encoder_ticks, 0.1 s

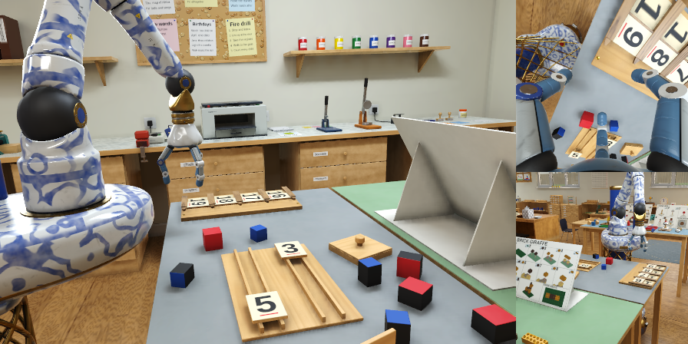R joints -54 21 -36 131 24 34 25, 373 130 884, 0 2 -100, 91 -42 0, 96, tips 0 -56 146, 48 28 147, -48 28 147. Torso joints 521. Base. Camera -24 -777 1118, 56 80 -23, 81 -58 -4
1432,2286,1638,3536,2318,2433,2333,96,0,-56,146,48,28,147,-48,28,147,521,0,0,2048

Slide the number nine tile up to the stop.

1421,2285,1626,3534,2299,2443,2349,100,0,-59,146,50,29,146,-50,29,147,521,0,0,2048
